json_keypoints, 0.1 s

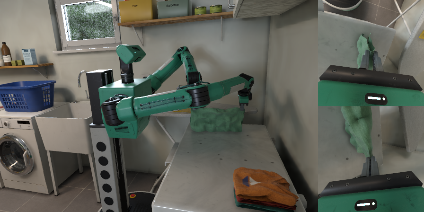R 704 192 160, 1 48 -88, 1 88 48, 2. L 416 197 160, 0 25 -97, 1 97 25, 11. Base. Camera 535 -1165 551, -24 93 -26, 97 24 -6
{"right": {"points": [702.9, 133.7, 265.0, 703.5, 182.0, 154.6, 703.7, 201.2, 165.2]}, "left": {"points": [416.7, 167.2, 275.9, 416.4, 211.8, 163.4, 416.2, 181.6, 155.8]}, "base": [0.0, 0.0, 0.000]}

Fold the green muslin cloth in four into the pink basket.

{"right": {"points": [703.5, 111.7, 252.8, 703.8, 163.9, 144.2, 704.1, 181.8, 154.9]}, "left": {"points": [416.4, 141.4, 265.2, 416.0, 189.2, 154.4, 415.7, 164.3, 146.7]}}
